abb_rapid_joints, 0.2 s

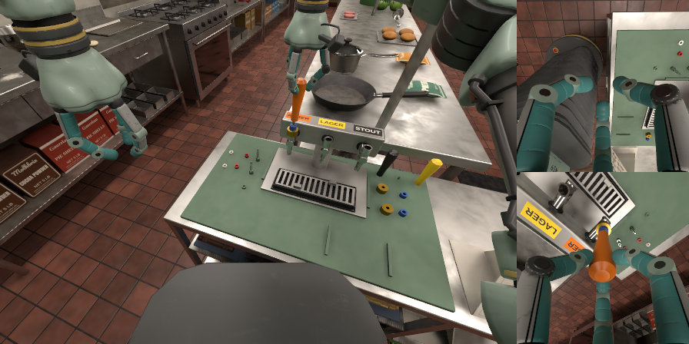R joints 118 9 -110 51 -100 119 93, 606 -100 1143, 0 0 -100, 8 100 0, 25, tips 0 -21 146, 17 10 146, -18 11 145. L joints 120 50 -87 118 -107 130 35, 375 230 1146, 0 0 -100, 98 17 0, 28, tips 0 22 147, 19 -11 146, -19 -11 146. Torso joints 350. Base. Head 0 48. Camera 105 1 1383, 67 0 -75, 0 -100 0
T_ROB_R: MoveAbsJ [118.0,9.5,-110.3,50.7,-99.7,118.6,92.7], vmax, fine, tool0;
T_ROB_R: g_MoveTo 25.1;
T_ROB_R: Set_thumb [0.0,-20.7,145.7];
T_ROB_R: Set_index [17.5,10.2,145.7];
T_ROB_R: Set_middle [-17.8,10.6,145.3];
T_ROB_L: MoveAbsJ [120.0,49.5,-86.5,117.7,-107.1,130.1,35.3], vmax, fine, tool0;
T_ROB_L: g_MoveTo 27.5;
T_ROB_L: Set_thumb [0.0,21.9,146.6];
T_ROB_L: Set_index [18.6,-10.8,146.4];
T_ROB_L: Set_middle [-18.9,-11.0,146.1];
Set_torso [350.1];
Set_base [0.0,0.0,0.0];
Set_head [0.1,47.9];

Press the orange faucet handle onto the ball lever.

T_ROB_R: MoveAbsJ [117.4,9.9,-109.9,51.9,-99.8,117.7,93.9], vmax, fine, tool0;
T_ROB_R: g_MoveTo 10.1;
T_ROB_R: Set_thumb [0.0,1.3,134.6];
T_ROB_R: Set_index [-9.9,-5.9,127.3];
T_ROB_R: Set_middle [8.3,-6.2,128.3];
T_ROB_L: g_MoveTo 27.3;
T_ROB_L: Set_thumb [0.0,21.2,146.6];
T_ROB_L: Set_index [18.8,-10.8,146.4];
T_ROB_L: Set_middle [-19.0,-11.0,146.1];
